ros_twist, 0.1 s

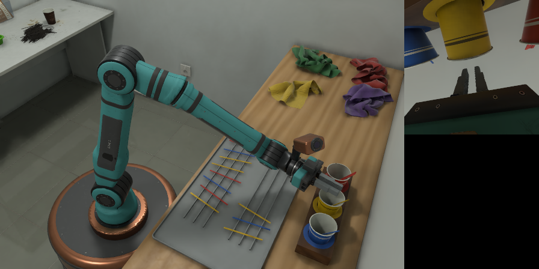R 746 453 150, 98 21 -1, -21 98 0, 16. Camera 1030 -277 977, -59 46 -67, 61 79 0

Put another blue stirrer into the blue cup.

twist: {linear: {x: -0.071, y: -0.117, z: -0.007}, angular: {x: -0.17, y: 0.63, z: -0.20}}
gripper: {position: 0.016}
